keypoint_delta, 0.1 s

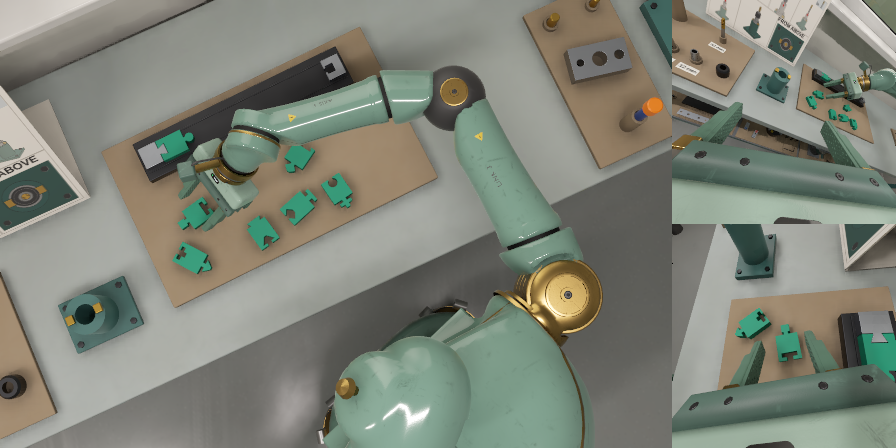R -243 1298 181, -54 74 -41, -60 0 80, 56. L -319 1131 -217, -27 55 79, 83 -27 48, 110. Base. Camera 1363, -1 99 12, 100 1 0

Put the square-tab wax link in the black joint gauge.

R496500497499500500499499501 L501500500 B500500500
